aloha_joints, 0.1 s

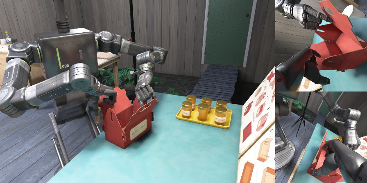R joints 70 19 -57 85 100 -88 -49, 429 14 146, -11 5 -99, -36 93 9, 57, tips 15 -2 124, 14 96 125, 7 44 74, -10 41 66, -21 39 60. L joints 59 57 -57 118 56 -52 -20, 520 188 144, 56 14 -82, -36 93 -9, 58, tips 15 2 125, 16 -97 126, 6 -44 74, -10 -40 66, -21 -39 59. Torso joints 269. Base. Camera 1172 -270 554, -78 48 -40, 54 84 -5
[1.036, 1.002, -0.988, 2.053, 0.977, -0.900, -0.357, 0.60, 0.015, 0.002, 0.125, 0.016, -0.097, 0.126, 0.006, -0.044, 0.074, -0.010, -0.040, 0.066, -0.021, -0.039, 0.059, 1.221, 0.323, -0.999, 1.479, 1.752, -1.540, -0.851, 0.60, 0.015, -0.002, 0.124, 0.014, 0.096, 0.125, 0.007, 0.044, 0.074, -0.010, 0.041, 0.066, -0.021, 0.039, 0.060, 0.269, 0.000, 0.000, 0.000]

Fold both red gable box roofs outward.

[1.043, 0.982, -1.034, 1.947, 0.996, -0.823, -0.425, 0.59, 0.015, 0.002, 0.125, 0.015, -0.096, 0.126, 0.006, -0.044, 0.074, -0.010, -0.040, 0.065, -0.021, -0.039, 0.060, 1.158, 0.377, -1.005, 1.588, 1.736, -1.509, -0.825, 0.60, 0.015, -0.002, 0.125, 0.016, 0.096, 0.125, 0.006, 0.044, 0.073, -0.010, 0.041, 0.065, -0.021, 0.039, 0.059, 0.269, 0.000, 0.000, 0.000]
